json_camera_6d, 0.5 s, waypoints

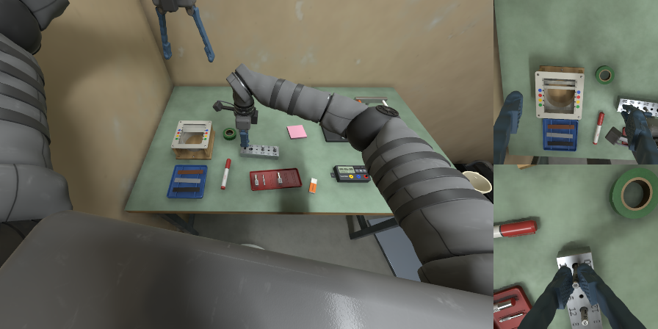R -8 -90 678, 0 54 84, 10 -84 53, 6. L -178 -339 523, 0 54 84, 99 10 -7, 124. Camera 593, 0 -54 -84
{"right": {"position": [-0.008, -0.090, 0.678], "rotation": [-0.995, -0.082, 0.055, 0.099, -0.840, 0.534], "gripper": 0.006}, "left": {"position": [-0.178, -0.339, 0.523], "rotation": [0.125, -0.835, 0.536, 0.992, 0.105, -0.068], "gripper": 0.124}}

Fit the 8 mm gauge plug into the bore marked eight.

{"right": {"position": [0.025, -0.106, 0.646], "rotation": [-0.995, -0.082, 0.055, 0.099, -0.838, 0.536], "gripper": 0.000}, "left": {"position": [-0.178, -0.339, 0.523], "rotation": [0.125, -0.835, 0.536, 0.992, 0.105, -0.067], "gripper": 0.124}}
